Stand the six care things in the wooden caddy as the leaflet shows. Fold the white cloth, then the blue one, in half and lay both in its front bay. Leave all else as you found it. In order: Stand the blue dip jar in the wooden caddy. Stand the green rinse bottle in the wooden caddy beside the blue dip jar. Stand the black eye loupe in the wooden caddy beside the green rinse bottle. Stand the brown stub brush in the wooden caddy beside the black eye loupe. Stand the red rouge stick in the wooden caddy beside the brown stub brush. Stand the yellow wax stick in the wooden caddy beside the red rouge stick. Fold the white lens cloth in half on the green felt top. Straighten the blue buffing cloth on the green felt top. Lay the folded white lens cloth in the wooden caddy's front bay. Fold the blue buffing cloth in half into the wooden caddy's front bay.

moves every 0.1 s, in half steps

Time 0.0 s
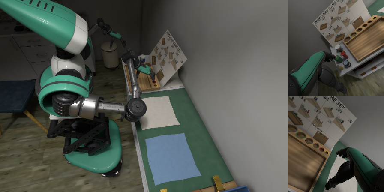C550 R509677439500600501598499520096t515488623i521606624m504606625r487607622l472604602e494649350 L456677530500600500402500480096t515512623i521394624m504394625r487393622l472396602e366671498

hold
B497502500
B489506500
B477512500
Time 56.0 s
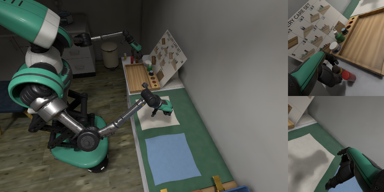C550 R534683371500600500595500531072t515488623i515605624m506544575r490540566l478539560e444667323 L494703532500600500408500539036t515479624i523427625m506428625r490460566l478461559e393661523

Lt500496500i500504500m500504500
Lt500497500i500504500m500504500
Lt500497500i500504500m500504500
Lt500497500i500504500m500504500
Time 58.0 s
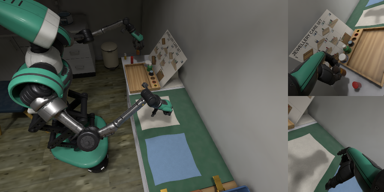C550 R534683371500600500595500531072t515488623i515605624m506544575r490540566l478539560e444667323 L499676524500600500406500535019t515471624i523438625m506437625r490460559l479460553e399654524

L556492395500488500500
L556496395500486500500t500487497r499499499l500499499
L556498395500486500500
L556498395500486500500
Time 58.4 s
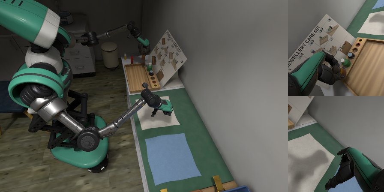C550 R534683371500600500595500531072t515488623i515605624m506544575r490540566l478539560e444667323 L510675504499600500404499526019t515471624i523438625m506437625r490459557l478459552e410656517

L556498395498488499500r500499499l500500499
L557500396500488497500t501486496i500507499m500508497e556494449
L556508398501486498500t501484495i499508498m500509497r500498499
L551522404501486498500t501482494m500510496
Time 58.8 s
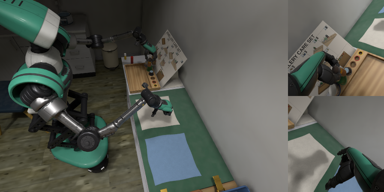C550 R534683371500600500595500531072t515488623i515605624m506544575r490540566l478539560e444667323 L522676483499600500402499517018t515471624i524438625m506437625r490458556l478459551e422655506

L537554428i499508497
L523580457498496499500
L510582483
L503562495
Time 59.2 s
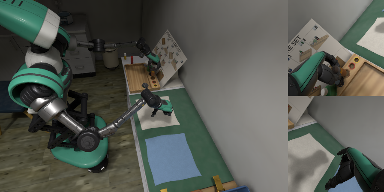C550 R534683371500600500595500531072t515488623i515605624m506544575r490540566l478539560e444667323 L528689472499600500401499513018t515470624i524438625m506437625r490457556l478459551e425659498

L499532502
Lt500488496i499505498m500507497
L499500502
Li499505499
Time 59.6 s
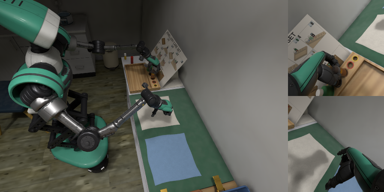C550 R534683371500600500595500531072t515488623i515605624m506544575r490540566l478539560e444667323 L528693472500600500401500513018t515471624i524438625m506437625r490457556l478459551e424660498

hold
hold
hold
hold
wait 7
